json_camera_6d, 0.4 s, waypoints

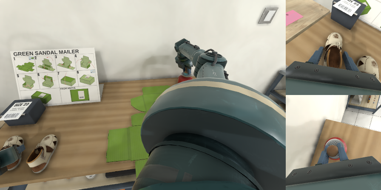R 288 -155 850, 39 50 77, 60 50 -63, 27. L -496 216 486, -41 11 91, 85 -32 42, 64. Base. Head -60 38. Camera 497, 0 -79 -61
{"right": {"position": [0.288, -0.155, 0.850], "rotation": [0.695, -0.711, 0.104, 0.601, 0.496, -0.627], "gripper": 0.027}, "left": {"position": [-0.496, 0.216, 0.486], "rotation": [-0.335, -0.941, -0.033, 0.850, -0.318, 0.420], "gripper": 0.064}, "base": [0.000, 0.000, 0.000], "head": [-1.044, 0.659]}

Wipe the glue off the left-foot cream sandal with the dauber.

{"right": {"position": [0.287, -0.147, 0.856], "rotation": [0.697, -0.708, 0.112, 0.601, 0.492, -0.630], "gripper": 0.000}, "left": {"position": [-0.496, 0.214, 0.487], "rotation": [-0.334, -0.942, -0.031, 0.850, -0.316, 0.421], "gripper": 0.024}, "base": [0.000, 0.000, 0.000], "head": [-1.043, 0.659]}
